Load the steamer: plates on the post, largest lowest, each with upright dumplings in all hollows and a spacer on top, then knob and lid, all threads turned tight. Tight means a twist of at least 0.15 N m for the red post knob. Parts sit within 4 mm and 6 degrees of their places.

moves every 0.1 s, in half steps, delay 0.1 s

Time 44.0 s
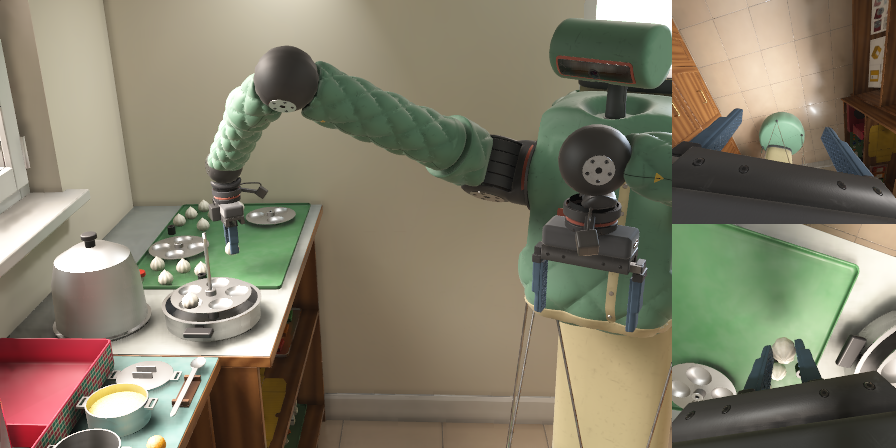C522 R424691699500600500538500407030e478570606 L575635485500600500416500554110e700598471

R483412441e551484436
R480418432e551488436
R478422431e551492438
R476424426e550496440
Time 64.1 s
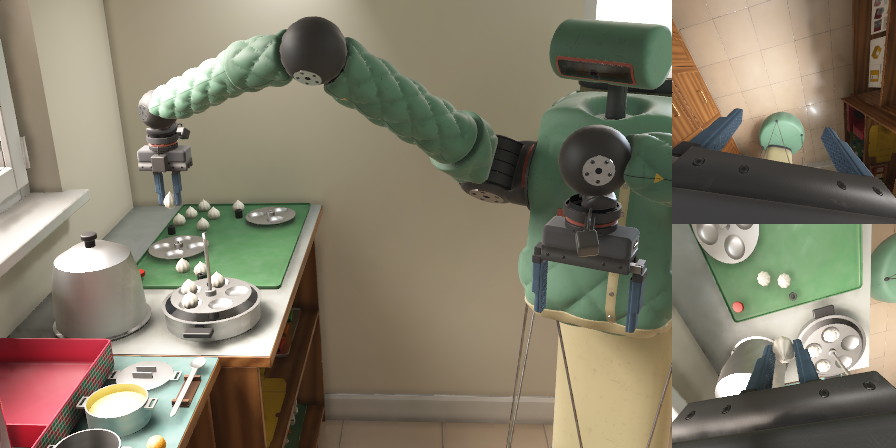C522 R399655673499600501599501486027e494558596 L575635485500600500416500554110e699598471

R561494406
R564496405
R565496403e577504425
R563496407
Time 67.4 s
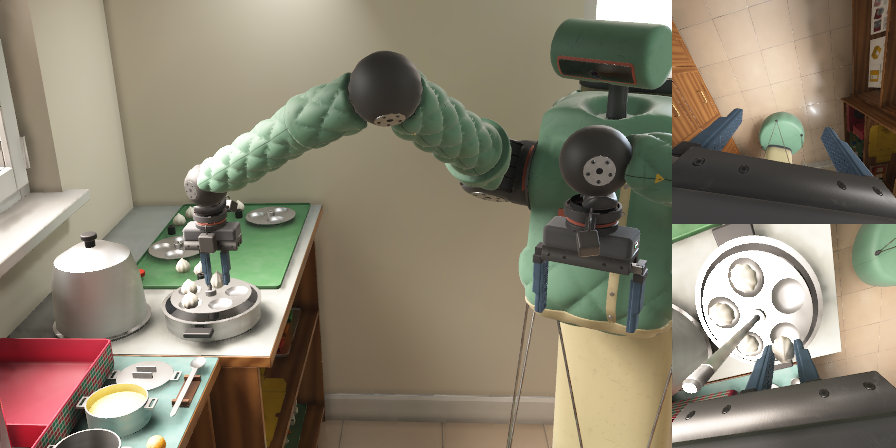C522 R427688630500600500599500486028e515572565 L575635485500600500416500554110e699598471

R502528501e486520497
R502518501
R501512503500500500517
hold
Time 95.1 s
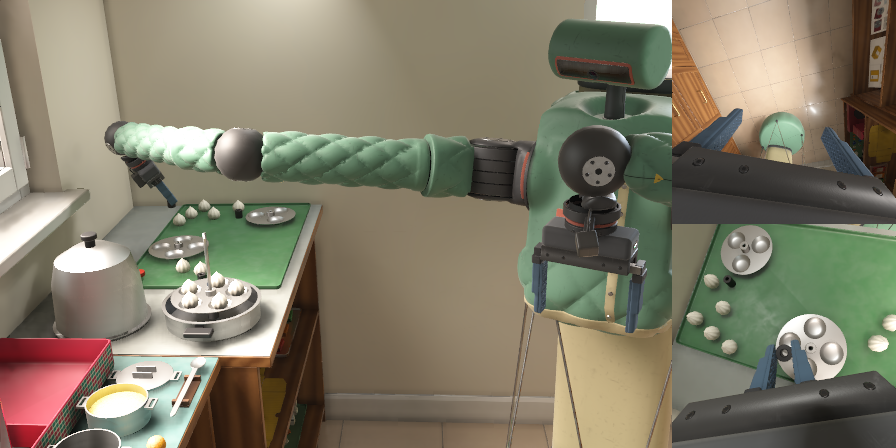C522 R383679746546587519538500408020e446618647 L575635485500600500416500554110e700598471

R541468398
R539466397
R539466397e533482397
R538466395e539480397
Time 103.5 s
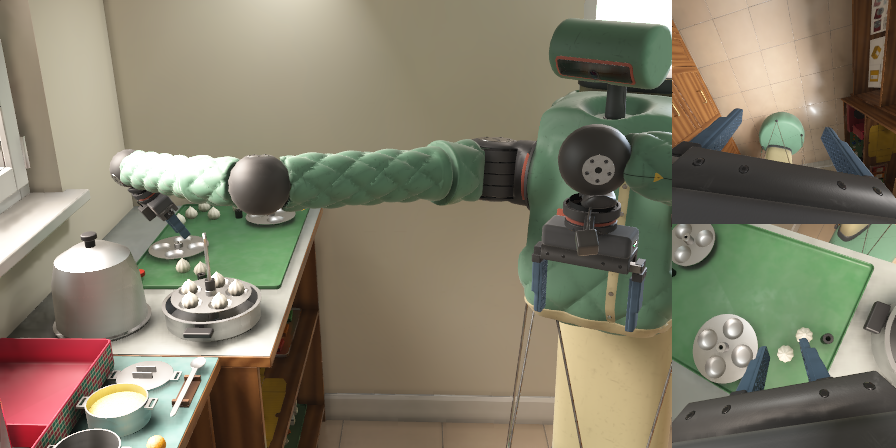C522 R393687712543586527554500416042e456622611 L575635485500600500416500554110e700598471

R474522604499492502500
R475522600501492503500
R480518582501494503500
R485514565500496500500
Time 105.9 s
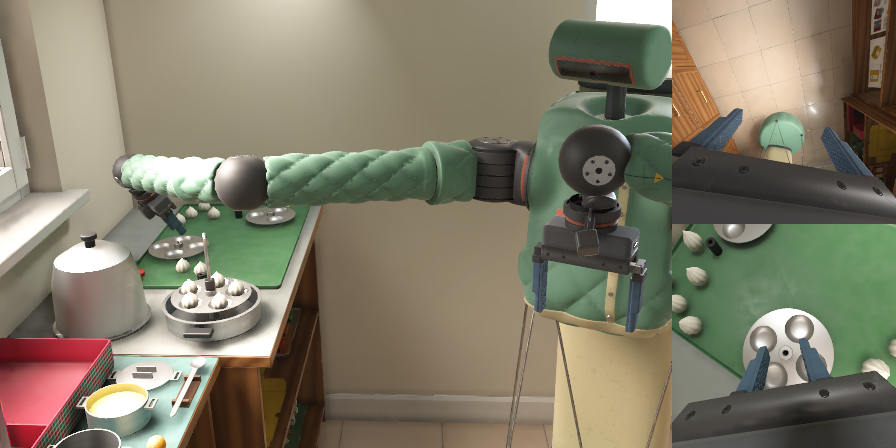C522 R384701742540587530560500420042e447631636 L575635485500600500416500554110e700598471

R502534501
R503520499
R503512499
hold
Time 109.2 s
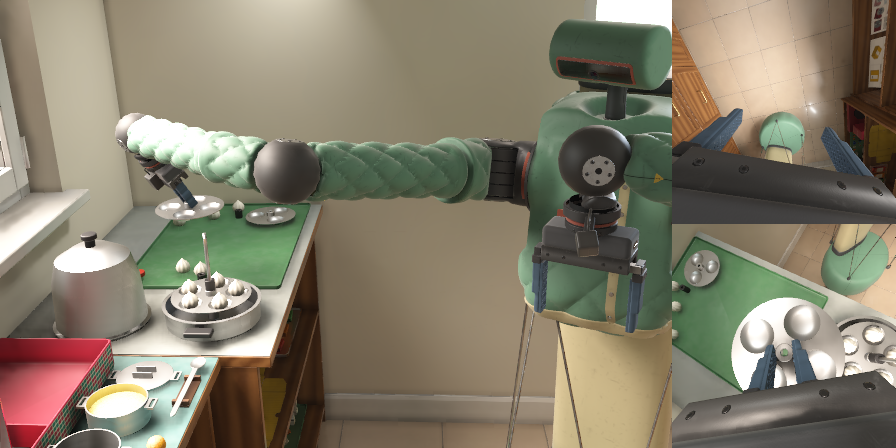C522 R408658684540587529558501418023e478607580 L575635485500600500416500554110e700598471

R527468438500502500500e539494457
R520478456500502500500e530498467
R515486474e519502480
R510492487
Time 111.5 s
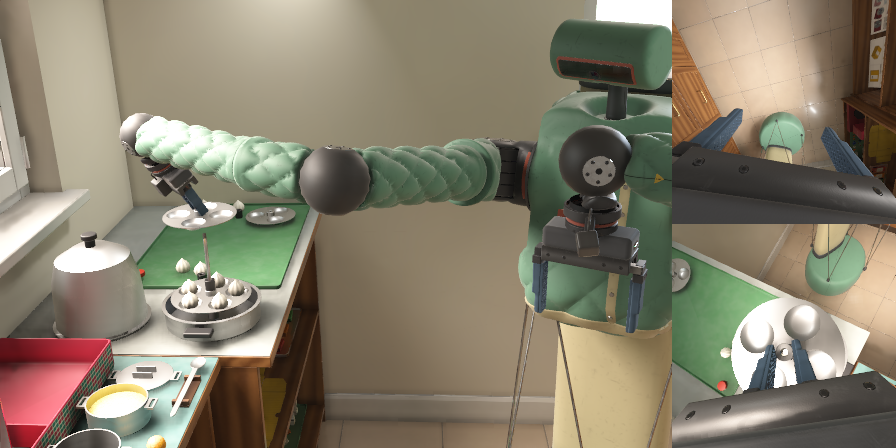C522 R419653652541587528556500417023e497606562 L575635485500600500416500554110e700598471

R517498457e530512473
R512498466
R509498478
R506498485
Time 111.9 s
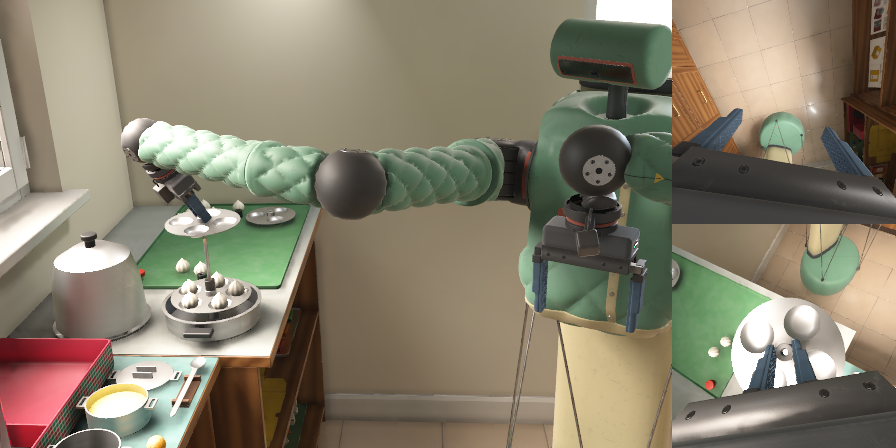C522 R421654644541587528556500417023e502607558 L575635485500600500416500554110e700598471

R504502495
R502508501
R501514503
R501516503
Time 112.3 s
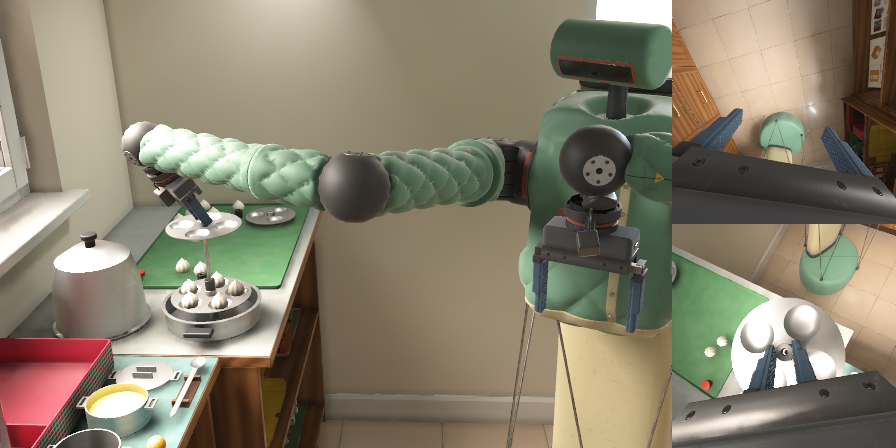C522 R422656643541587528556500417023e502608557 L575635485500600500416500554110e700598471

R502520501
R502528501
R501546503
R501566503e496540494
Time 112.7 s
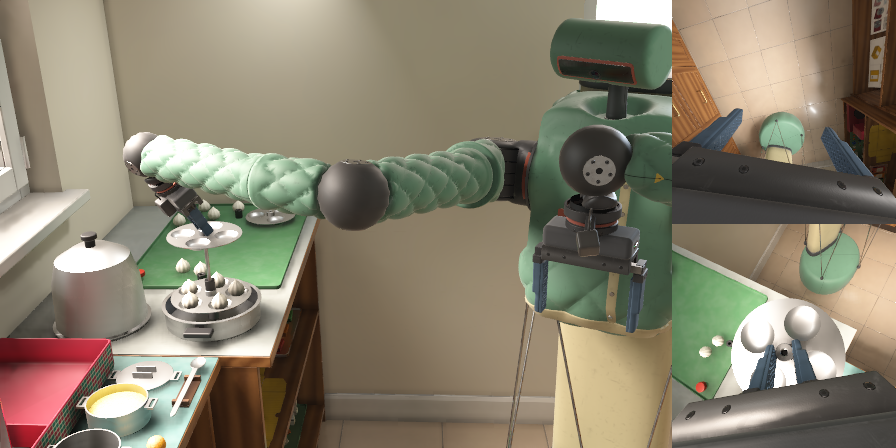C522 R422663643541587528556500417023e502612556 L575635485500600500416500554110e700598471

R501576503
R502574501
R502560501
R502544501
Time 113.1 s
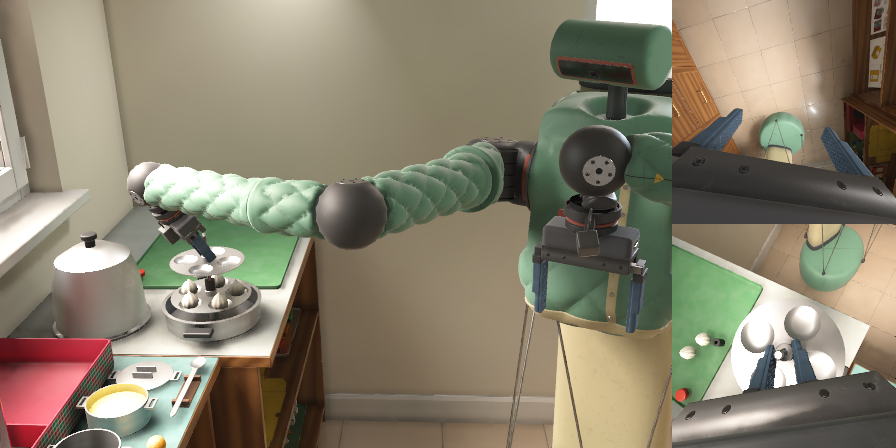C522 R422679643541587528556499417023e501620556 L575635485500600500416500554110e700598471

R501528503
R503516503500500500513
R502506501
R502500501
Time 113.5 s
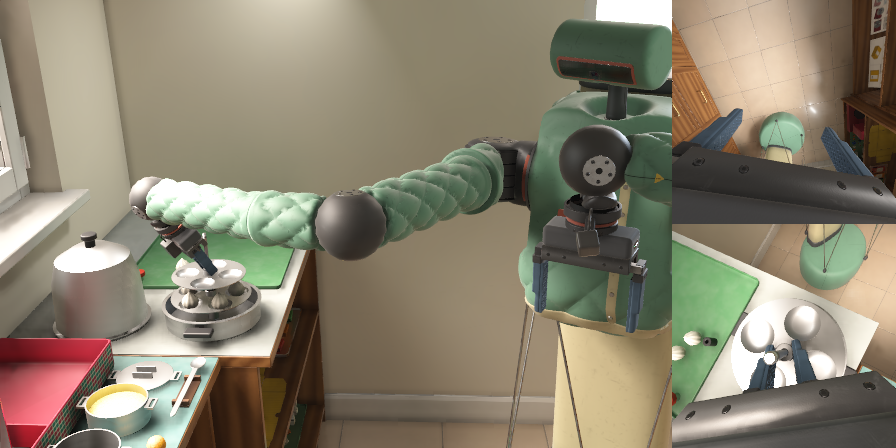C522 R422683643541587528556500417031e500623555 L575635485500600500416500554110e700598471

hold
hold
hold
R498486499
R494474498
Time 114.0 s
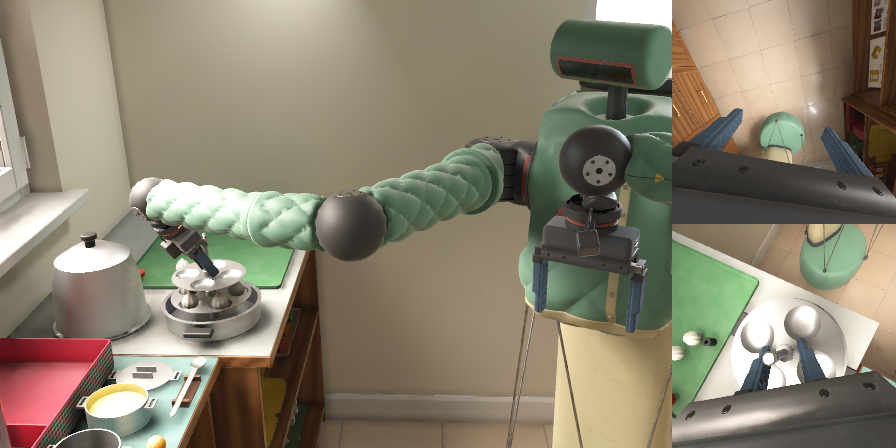C522 R421682643541587528556500417036e500623555 L575635485500600500416500554110e700598471

R488454493e499482504
R483436489e497468507
R477418488
R473412493499500502512
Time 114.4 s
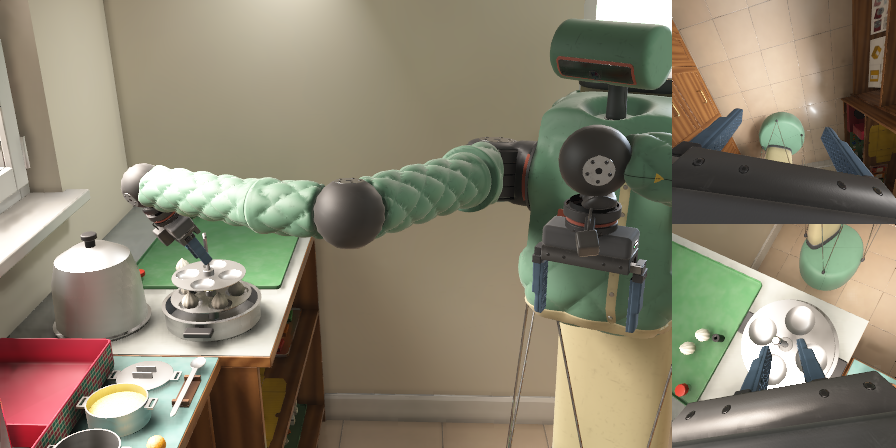C522 R417669640541587528556500417036e500616557 L575635485500600500416500554110e700598471

R473422515499502504500
R473436541495504507500
R472450571494506510500
R471458590492506514500e454464551
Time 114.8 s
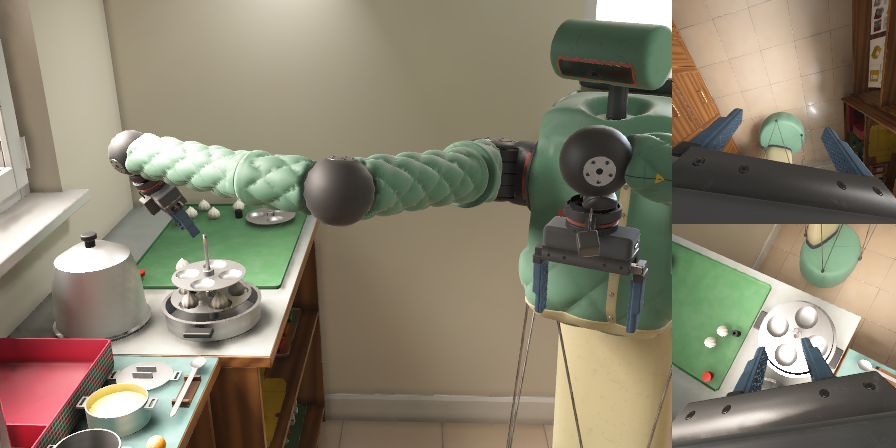C522 R411656650537590523554500416048e494608564 L575635485500600500416500554110e700598471

R471470598492506514500e452468554
R471478598491506516500e452474556
R471498600493506517500e449488557
R472520597493508519500e449496557
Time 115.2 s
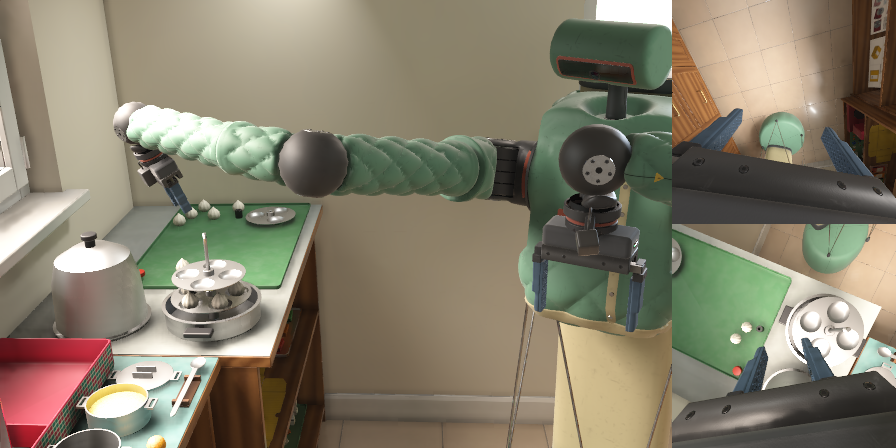C522 R405653668529594517550501414048e483600577 L575635485500600500416500554110e700598471

R474546587491508518500
R476564577491508518500
R479578569493506517500
R484582562493506517500e464528537
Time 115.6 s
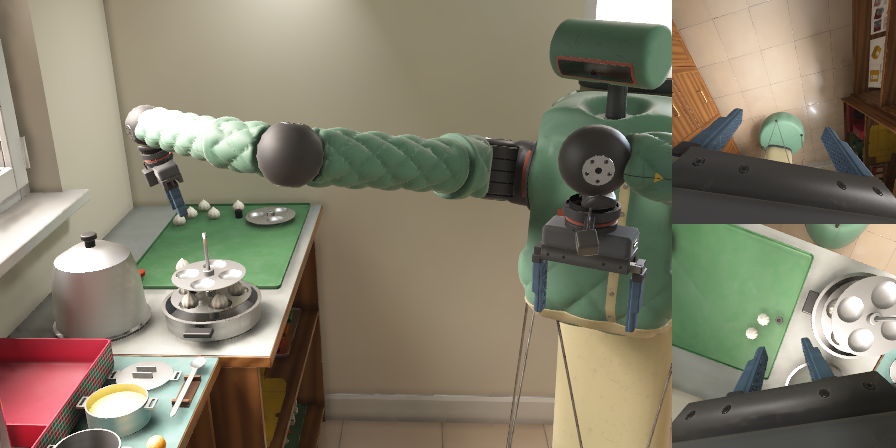C522 R399667685518598510545501411048e474602588 L575635485500600500416500554110e700598471

R484584561493506517500e465526540
R483582560492506514500e463528543
R483580558494506515500e463534543
R483574553494506515500e468528541
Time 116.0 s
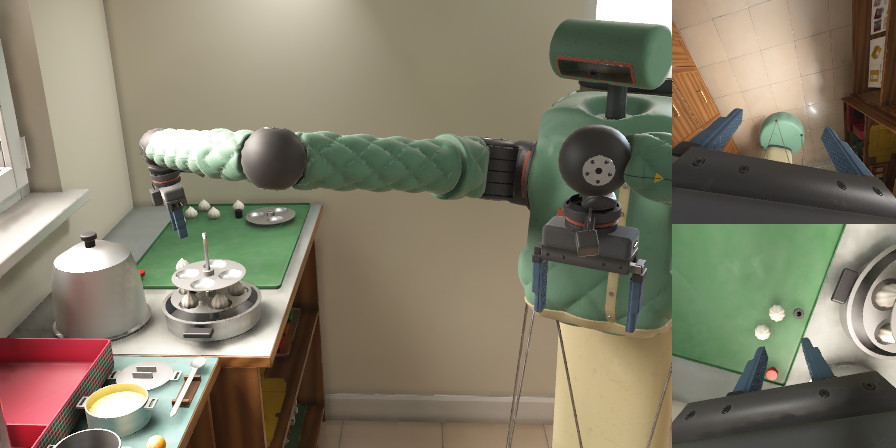C522 R395685697508600504541500409048e465607598 L575635485500600500416500554110e700598471

R487562544495506513500
R490546535496504509500
R494532526497502507500
R498520516
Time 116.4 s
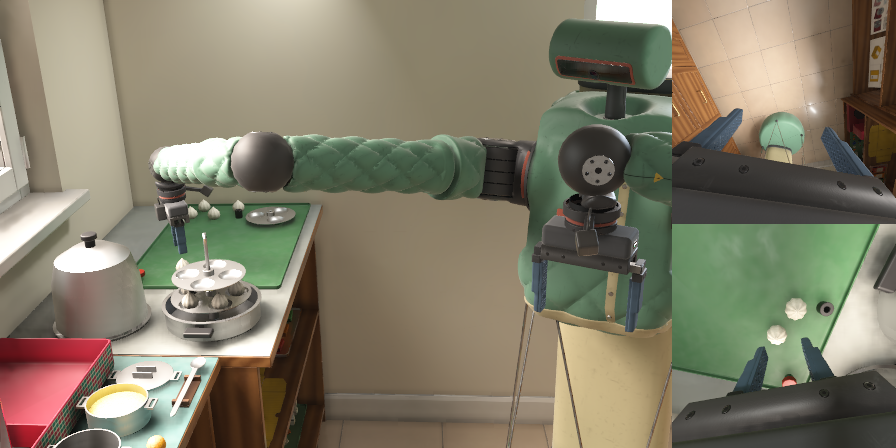C522 R392697705501600501538500408048e461610605 L575635485500600500416500554110e700598471

R501510509
R500502504499500502500
R501498503
hold
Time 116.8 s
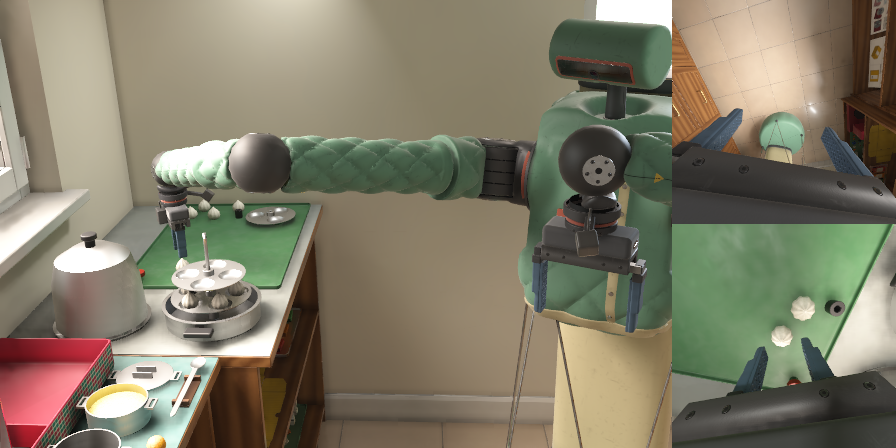C522 R392699706500600500538500408048e460611607 L575635485500600500416500554110e700598471

hold
hold
R504502501
R503510503
R502524505500502500500
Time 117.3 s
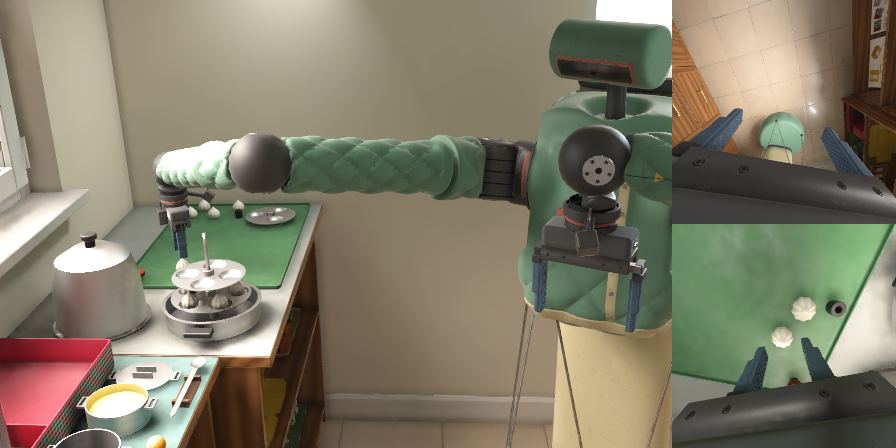C522 R392701707500600500538500407048e460612607 L575635485500600500416500554110e700598471

R502534505
R503536503
R502530501500500500497e495520502
R502518501500500500496
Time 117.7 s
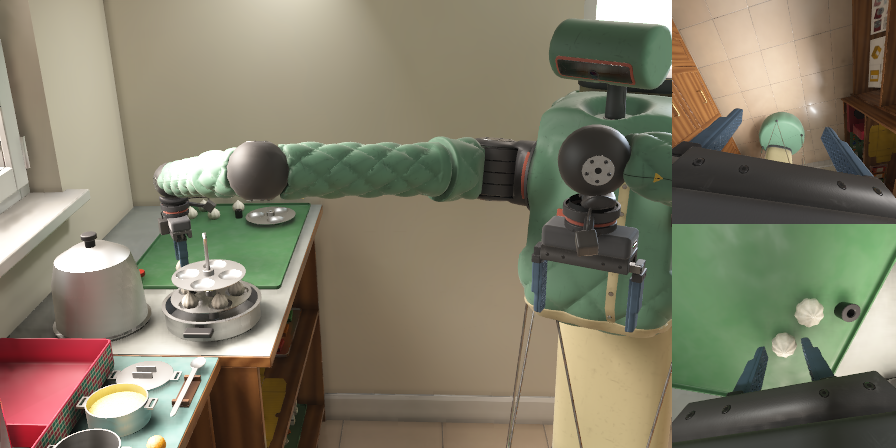C522 R392708707500600500537500407048e458615608 L575635485500600500416500554110e700598471

R504510501
R504504501
R502498501500500500497
hold
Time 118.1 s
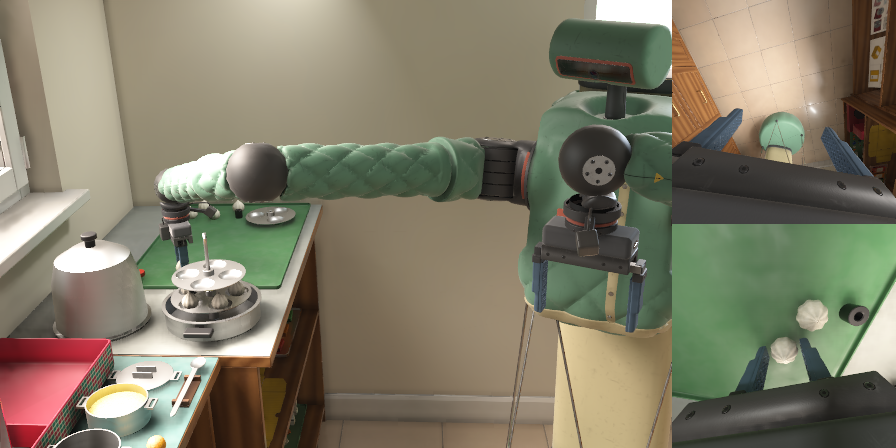C522 R392710707500600500537500407041e458616608 L575635485500600500416500554110e700598471

R502496501500500500497
hold
R504496501500500500497
hold
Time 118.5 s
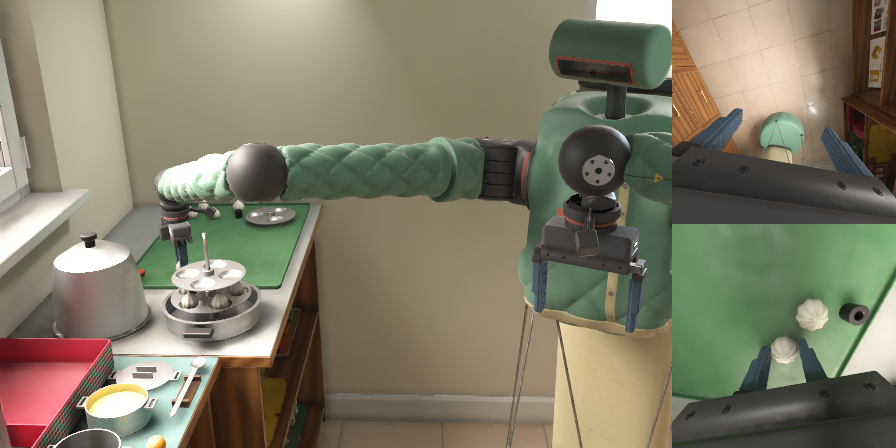C522 R392710707501600500537500407035e458616608 L575635485500600500416500554110e700598471

R502496501499500502497
hold
R502496501500500500500
hold
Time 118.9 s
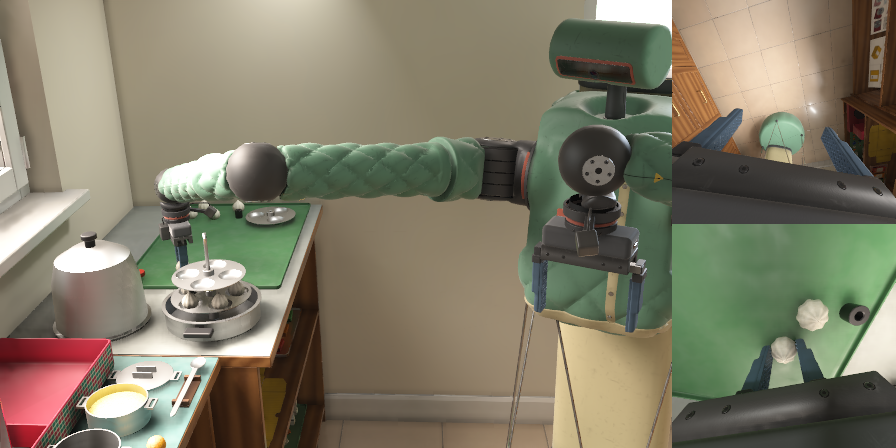C522 R392710707500600500537500407033e458616609 L575635485500600500416500554110e700598471

hold
R502484501500500500497
R503468499500500500496
R503444499500500500509
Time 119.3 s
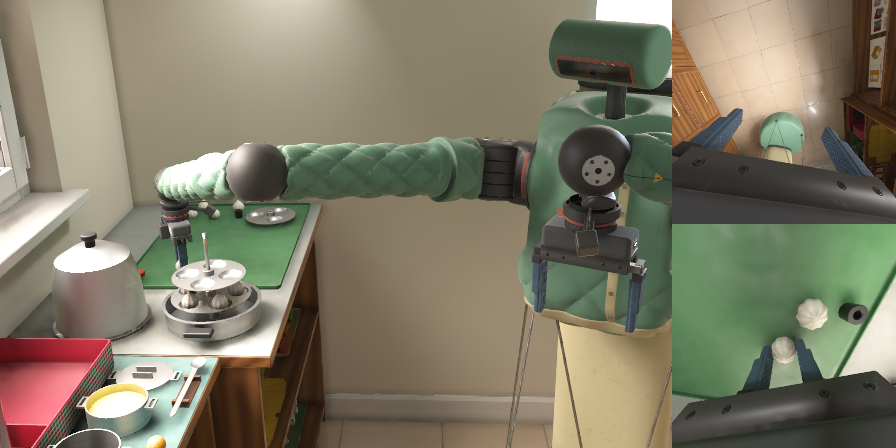C522 R392707707500600500537500407031e458615608 L575635485500600500416500554110e700598471

R504422495500500500497
R508406480500500500509e521462474
R514400460e535452456
R519404436
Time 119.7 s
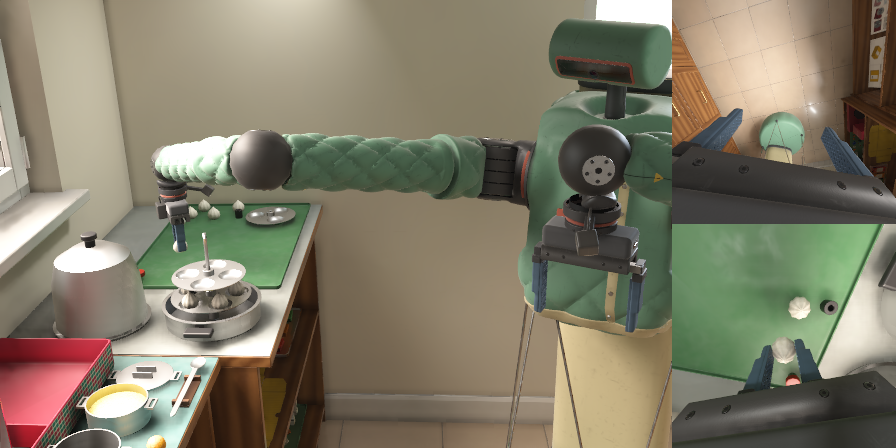C522 R393690703500600500537500407030e463606603 L575635485500600500416500554110e700598471

R522418423500500500497
R523424415500500500509
R526426413
R526428413
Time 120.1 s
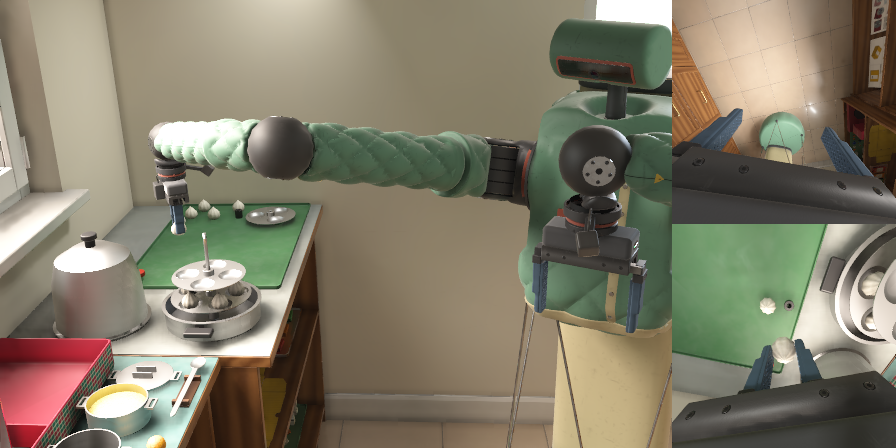C522 R397673686500600501537501407030e474598589 L575635485500600500416500554110e700598471

R527432412e561478434
R526438409e565478435
R529444402
R529454400
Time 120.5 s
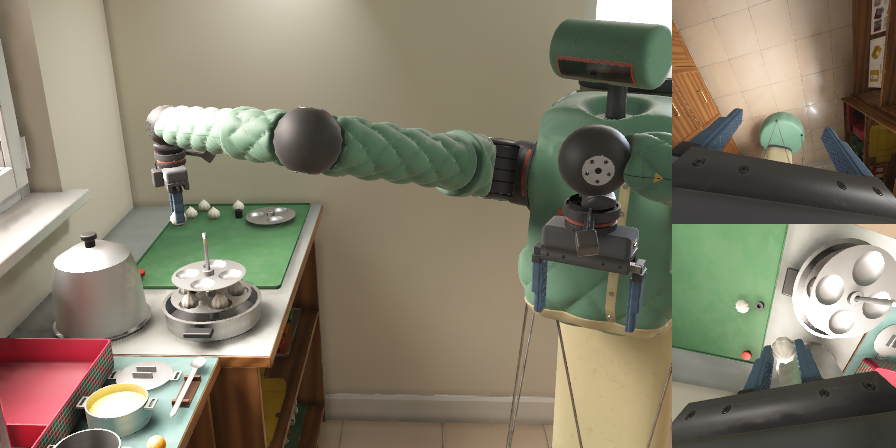C522 R403661666500600500537500407030e488593576 L575635485500600500416500554110e700598471

R527464405
R524474419
R519482430
R515488452e536504469
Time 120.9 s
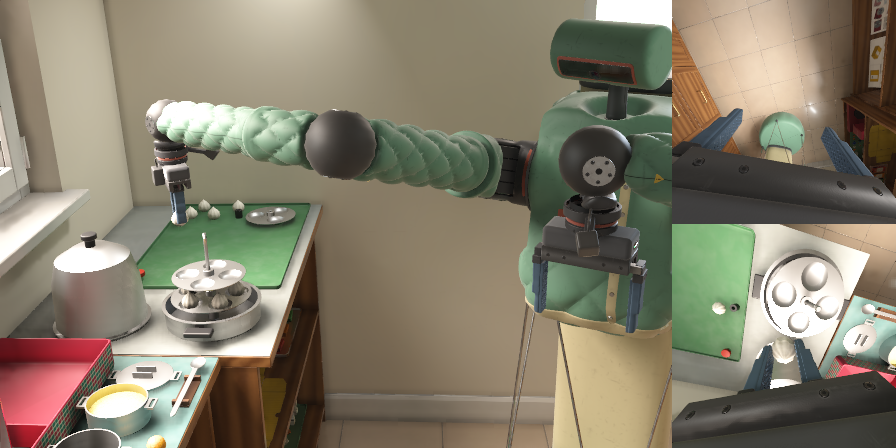C522 R408655647500600501537501407030e500592565 L575635485500600500416500554110e699598471

R511492468
R506494485
R503496493
hold
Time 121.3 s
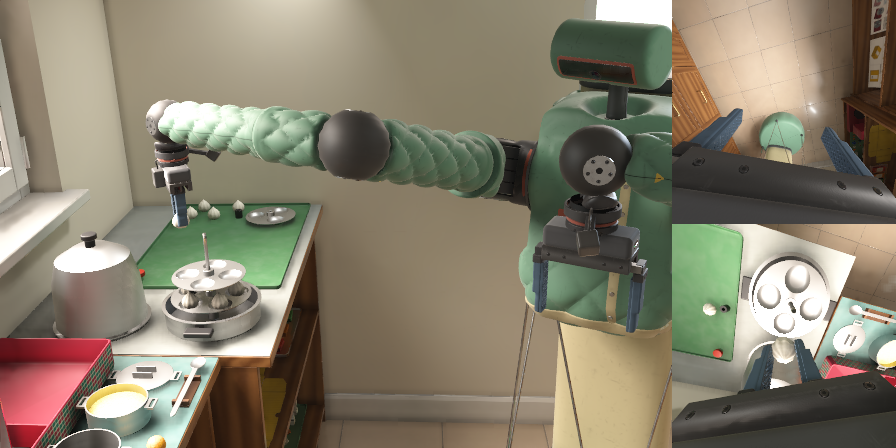C522 R409655643500600500537500407030e503592563 L575635485500600500416500554110e700598471

hold
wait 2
R501506503
R501518503
R501540503
